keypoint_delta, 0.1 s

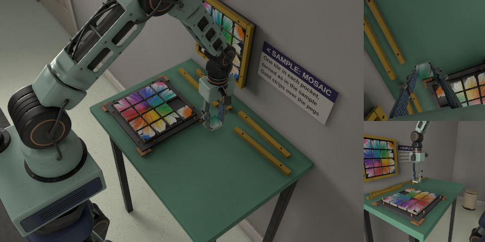R 107 965 851, 0 100 0, -85 0 -52, 46. Base. Camera 1035, 0 75 66, 100 0 0

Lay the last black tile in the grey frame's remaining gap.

R473500526476501510519500489 B500500500
